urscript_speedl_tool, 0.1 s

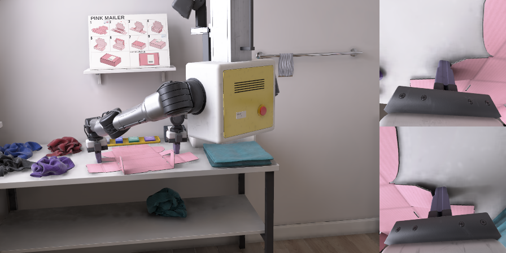R -85 579 2130, -5 100 -1, 95 5 31, 0. L -455 579 2009, 5 100 2, 95 -6 31, 0. Base. Camera 591, -1 21 98, 100 3 0

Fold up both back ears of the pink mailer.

speedl(in_tool([0.007, -0.033, -0.013, 0.00, 0.00, 0.00]), a=5) # right
rq_move(255) # right
speedl(in_tool([0.012, 0.029, -0.014, 0.00, 0.00, 0.00]), a=5) # left
rq_move(255) # left
set_base([0.000, 0.000, 0.00])
